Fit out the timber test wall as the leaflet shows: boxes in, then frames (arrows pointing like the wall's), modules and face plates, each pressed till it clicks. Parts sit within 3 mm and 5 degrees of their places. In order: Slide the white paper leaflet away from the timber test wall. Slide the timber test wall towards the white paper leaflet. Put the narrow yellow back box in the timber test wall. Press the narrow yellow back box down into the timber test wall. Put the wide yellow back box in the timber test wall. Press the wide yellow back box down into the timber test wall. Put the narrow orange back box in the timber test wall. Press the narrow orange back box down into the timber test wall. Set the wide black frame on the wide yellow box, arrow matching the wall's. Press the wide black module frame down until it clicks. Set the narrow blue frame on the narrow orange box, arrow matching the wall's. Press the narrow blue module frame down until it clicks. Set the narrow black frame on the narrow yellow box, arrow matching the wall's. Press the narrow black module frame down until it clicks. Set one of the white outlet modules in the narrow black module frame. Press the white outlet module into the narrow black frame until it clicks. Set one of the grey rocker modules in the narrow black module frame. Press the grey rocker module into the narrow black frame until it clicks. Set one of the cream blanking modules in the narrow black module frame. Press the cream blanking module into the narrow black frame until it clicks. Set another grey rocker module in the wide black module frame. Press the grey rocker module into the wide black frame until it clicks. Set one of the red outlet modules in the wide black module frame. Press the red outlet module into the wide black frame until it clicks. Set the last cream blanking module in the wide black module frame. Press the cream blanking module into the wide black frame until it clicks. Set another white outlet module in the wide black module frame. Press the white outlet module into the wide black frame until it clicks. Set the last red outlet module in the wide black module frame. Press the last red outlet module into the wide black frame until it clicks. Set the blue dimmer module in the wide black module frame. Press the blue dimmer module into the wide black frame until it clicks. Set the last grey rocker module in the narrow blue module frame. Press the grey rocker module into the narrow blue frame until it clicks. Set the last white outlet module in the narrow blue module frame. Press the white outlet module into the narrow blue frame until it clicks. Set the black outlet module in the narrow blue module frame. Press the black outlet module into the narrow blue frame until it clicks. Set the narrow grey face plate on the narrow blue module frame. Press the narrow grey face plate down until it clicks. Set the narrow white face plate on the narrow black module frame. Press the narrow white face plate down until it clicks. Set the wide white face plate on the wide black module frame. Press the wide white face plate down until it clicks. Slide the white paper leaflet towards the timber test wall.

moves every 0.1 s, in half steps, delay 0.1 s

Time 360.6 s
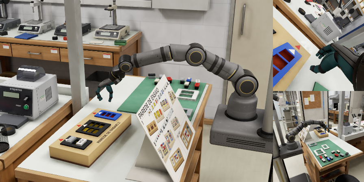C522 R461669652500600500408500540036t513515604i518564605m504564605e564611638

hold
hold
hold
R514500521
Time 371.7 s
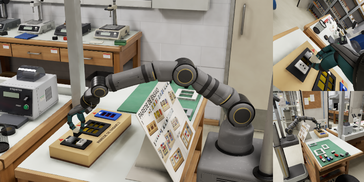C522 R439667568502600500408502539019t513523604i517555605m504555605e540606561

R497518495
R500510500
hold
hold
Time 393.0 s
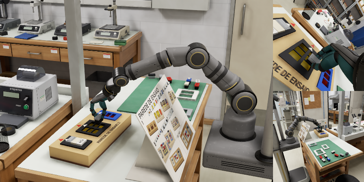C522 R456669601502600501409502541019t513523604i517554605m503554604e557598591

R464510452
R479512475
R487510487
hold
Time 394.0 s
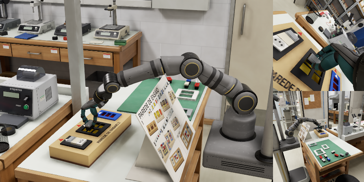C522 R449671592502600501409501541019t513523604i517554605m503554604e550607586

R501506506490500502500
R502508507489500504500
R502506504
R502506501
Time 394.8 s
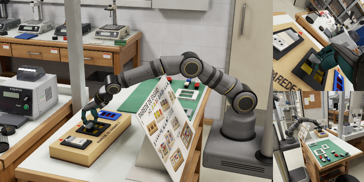C522 R449674593500600496409502542019t513523604i517554605m503555605e550606587

R502506501
hold
hold
hold
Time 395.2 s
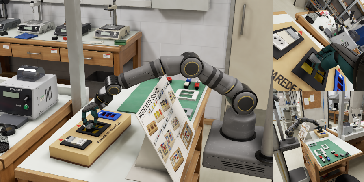C522 R449674593500600496409502542019t513523604i517555605m504555605e550606587

Rt500507498i500496499m501497499
R499500502t500502500i500499500m500499500
Rt500499500i500501500m500501500
Rt500499500i500501500
Rt500498500i500502500m500502500
R502498501t500498500i500503500m500503500
R502498501t500497500i500503500m500504500
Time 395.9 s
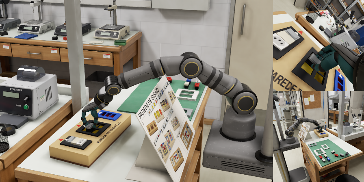C522 R449674593500600496409502542023t512521604i517557605m503556605e550607587

Ri500503500
Rm500502500
hold
Ri501501500m500501500
hold
R502498504
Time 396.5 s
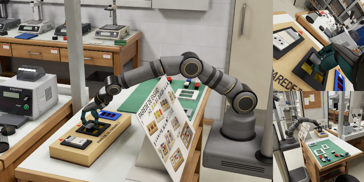C522 R449674593500600496409502542030t512518604i518560605m503561605e550607587

hold
hold
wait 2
R502484501
R502472501
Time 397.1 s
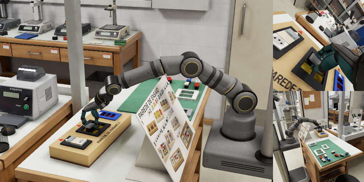C522 R449674593500600496409502542030t512518604i518561605m503561605e550606587

R502466501
R502472501t500503500i500497500m500497500
R502482501t500508500i500492500m500491500
R499488502t500512500i500488500m500488500
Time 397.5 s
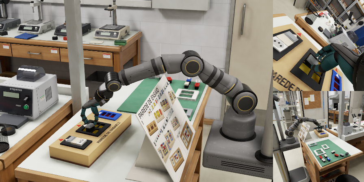C522 R450670593500600496409502542029t512519604i518560605m503560605e551605588

Rt501505499i500495499m500498499
Rt502518494i499489496m500494497
Rt500502500i500497500m500496500
Ri500499501m500497501
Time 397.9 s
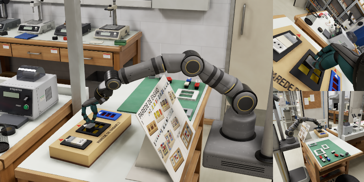C522 R449669593500600496409502542002t513534602i517547603m503550604e551605588

Rt499496503i500501502m500498501
Rt501511496i499492497m501496498
Rt500500501i500499500m500499500
R502500501t500498501i500502501
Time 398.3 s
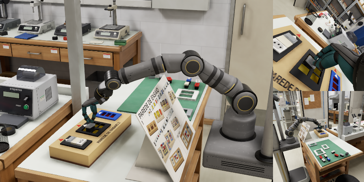C522 R449669593500600496409502542000t513535603i517544604m504546604e551605588

R503506497503500500500
R502514494506500499500
R501522493507500501500
R501528496507500501500
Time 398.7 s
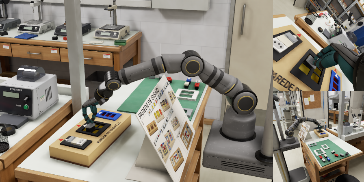C522 R450670592500600498409501542003t513531605i517548606m503547605e551605586

R500530500
R502534501
R502530501i500498499
R502528501m500501501
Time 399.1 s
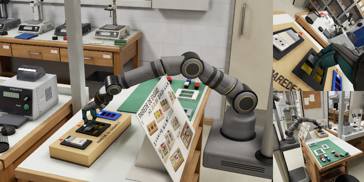C522 R449674592499600500409499542003t513531605i517547605m503547605e550606585

R502528501i501501500
R502528501m500502501
hold
Ri501502501m500503501
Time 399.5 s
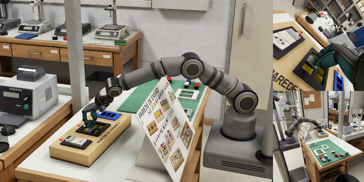C522 R449674592498600500409498542002t513531605i518546604m503546604e550607585

Ri501503502m500504502
hold
Rm500504502
Rt500501499i500504501m500504502
R503524500t500498499i500508501m500507502
R503516500i500509501m500508502
R503502500t499494500i500512502m500511503
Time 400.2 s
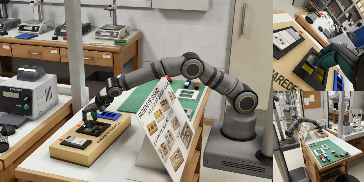C522 R449674592498600500409498542005t513530604i518547604m504548604e550607585

R500486500t500488500i500519502m500518502
R499476502t500486501i500525501m500523501
R497468503i500514500
R500470503i500501499m500503499
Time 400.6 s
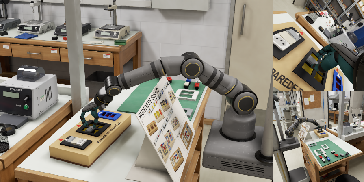C522 R449672592500600500409500542040t513517605i518569606m504570606e551606585

Rt500498500i500495500m500495500
Ri500495500m500494500
Rm500496500
hold
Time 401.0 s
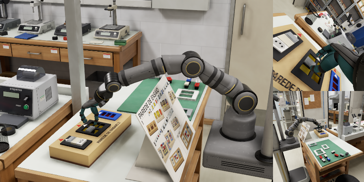C522 R449670592500600500409500542036t513515605i518564605m504564605e551605585

hold
B500496500
B501484500
B501469500
B502462499
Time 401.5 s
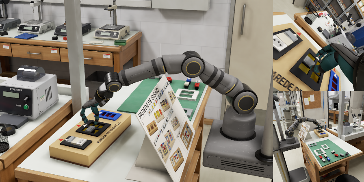C522 R450670594500600501409500542036t513515605i518564605m504564605e552605587

B501467499
B501481500
hold
hold
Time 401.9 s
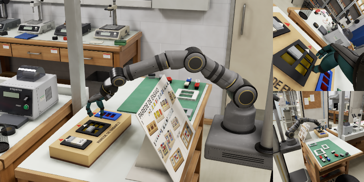C522 R454669607500600500409500542036t513515605i518564605m504564605e555605599

hold
hold
hold
hold
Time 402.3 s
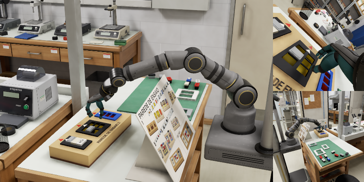C522 R454670606500600500409500542036t513515605i518564605m504564605e555605599

R516500518
R536502538
R567502570
R591504595500498500500
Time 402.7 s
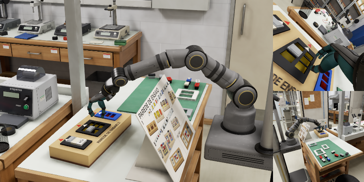C522 R457670609500600500409500542036t513515605i518564605m504564605e557603600

R608504614
R619506623
R622508626498498499500
R624508627
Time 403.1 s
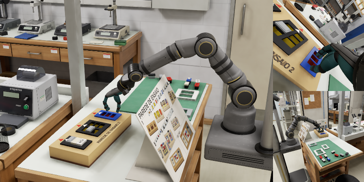C522 R476671629499600500409499541036t513515605i518564605m504564605e571590608

R624508627500496497500
R624508627
R624508627501496498500
R622508628
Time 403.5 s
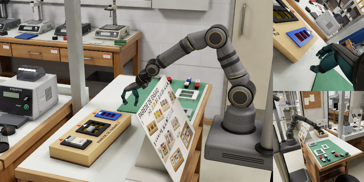C522 R496672649500600500408500539036t513515605i518564605m504564605e584584617

R622508628500496500500
R624508630
R624508630
R624508630501496498500
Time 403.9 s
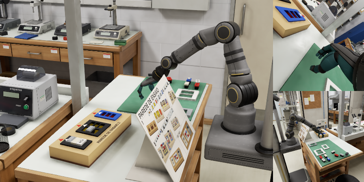C522 R516674669499600500407499537036t513515605i518564605m504564605e596583627

R624508630
R624508630500496500500
R624508630
R624508630498496499500
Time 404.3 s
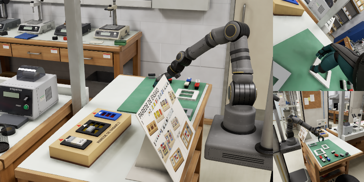C522 R536675689499600500406499535036t513515605i518564605m504564605e608586636

R622508628
R624508627e561546555
R624508627501498498500e557552554
R624508627500498500500
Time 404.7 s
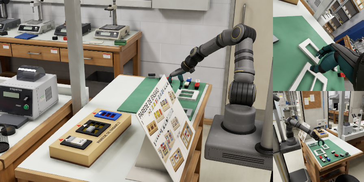C522 R553676707500600500406500534036t513515605i518564605m504564605e616591642

R622508626
R619510623500498500500
R608510611
R592508596
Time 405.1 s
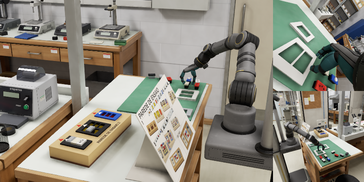C522 R576678729499600499405500532036t513515605i518564605m504564605e624605654

R568506571
R548506549501500498500
R528506528
R514504517
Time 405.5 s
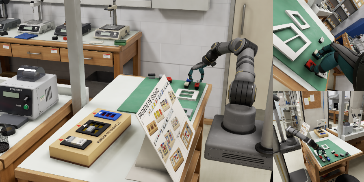C522 R586679739500600499405500532036t513515605i518564605m504564605e625613659

R506502508
hold
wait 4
R497500497
hold
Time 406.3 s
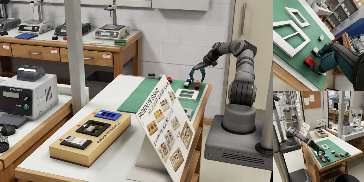C522 R587679740500600500405500532036t513515605i518564605m504564605e625614660

hold
hold
R497506500
R497514500
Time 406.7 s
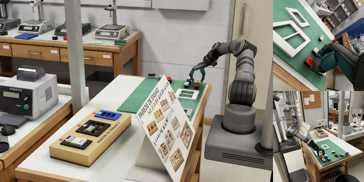C522 R586679740500600500405500532036t513515605i518564605m504564605e625614660

R497526500
R498530499
R498528499
R498522499503500500500t500502500i500497500m500497500
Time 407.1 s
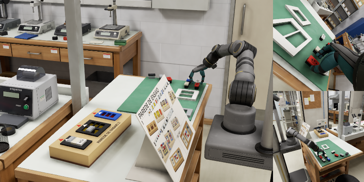C522 R586684740500600500405500532036t513515605i518564605m504564605e625616660

R499514502t500508500i500491500m500491500
R498508499t500502500i500498500m500499500
R497504500500500500500t500506499i500496499m500498499
Rt500503500i500496500m500496500
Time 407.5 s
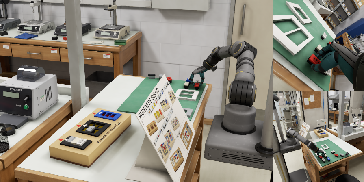C522 R586686740500600501405500532027t513519605i518559605m504559605e625616660

Rt500504500m500495500
Rt500504500i500496500m500496500
Rt500502500i500499500m500500499
Rt500506498i500497499m500499499
Rt501510497i500494498m500498499
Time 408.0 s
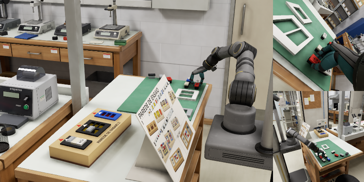C522 R586686740500600500405500532021t513522605i518555606m504556605e625616661

R500498500t501510497
R500492500t501510498i499493498m500496499
R500484500
R498478499
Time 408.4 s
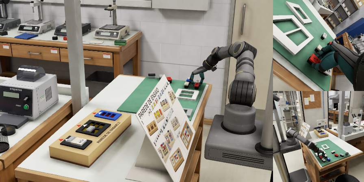C522 R586685740500600500405500532019t513524604i518555605m504556605e625616660

R498476499i500493498
R498480499
hold
hold
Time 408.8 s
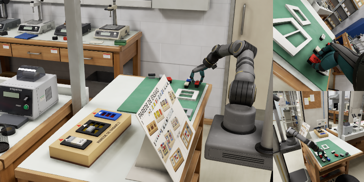C522 R586682740500600500405500532019t513523604i518555605m504555605e625615660

hold
hold
R497478497
R492460494
R475452477
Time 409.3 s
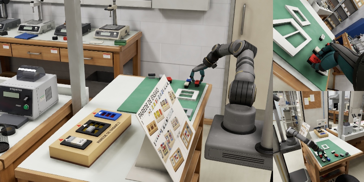C522 R586681740500600500405500532019t513523604i518555605m504555605e625614660

R454460455
R423474427
R399482402
R382488385500502500500
